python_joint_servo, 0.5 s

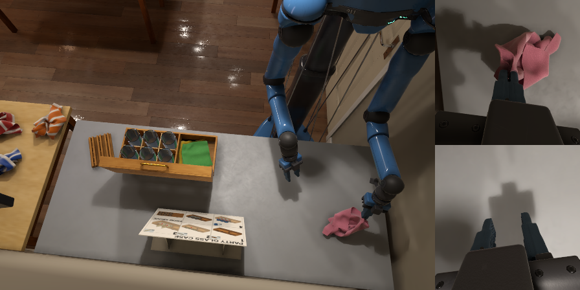R joints -11 -15 113 12 -70 -24, 428 -105 941, 41 28 -87, 56 -83 0, 40. L joints 0 12 91 4 -82 -12, 588 202 968, 35 -7 -93, -20 -98 0, 3. Torso joints 825. Base. Camera 851 -424 2255, -39 -3 -92, -8 100 0
right.servo_j([-0.188, -0.266, 1.968, 0.209, -1.223, -0.426])
right.gripper.move(0.040)
left.servo_j([0.005, 0.209, 1.585, 0.071, -1.432, -0.205])
left.gripper.move(0.003)
torso.move(0.825)
base.move(0.000, 0.000, 0.000)

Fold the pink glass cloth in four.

left.servo_j([-0.034, 0.113, 1.858, 0.085, -1.468, -0.165])
left.gripper.move(0.000)
